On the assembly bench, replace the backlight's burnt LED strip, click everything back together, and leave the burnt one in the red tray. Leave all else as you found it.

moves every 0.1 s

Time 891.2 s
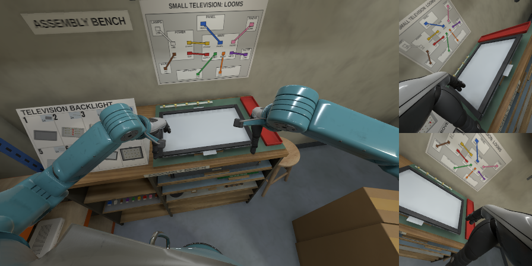C549 R542594330500600500519500598096t515488623i521606624m504606625e605560277 L465609333500600500481500402096t515512623i521394624m504394625e403594278 E512549

hold
R500493500 L500493500
R500483500 L500483500
R500472500 L500472500
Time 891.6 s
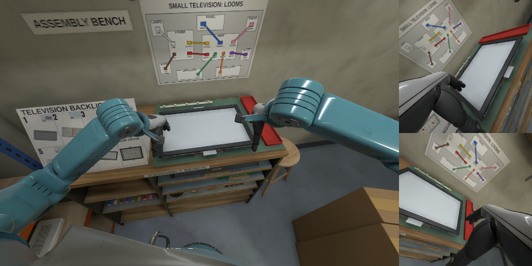C549 R543589330500600500519500598096t515488623i521606624m504606625e604559278 L465604333500600500481500402096t515512623i521394624m504394625e404593280 E512549

R500464500 L500464500e506487522
R500465500 L500465500e502480524
R500473500e499480505 L500473500e497478521
R500484500e500484503 L500484500e496484513
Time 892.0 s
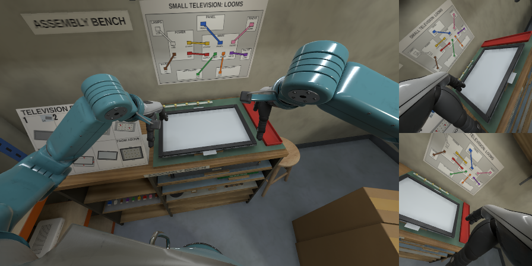C549 R542577329500600500519500598096t515488623i521606624m504606625e604551280 L465592333500600500481500402096t515512623i521394624m504394625e404586289 E512549

R500493500 L500493500
hold
R500500500
hold
B500500501
B502497507
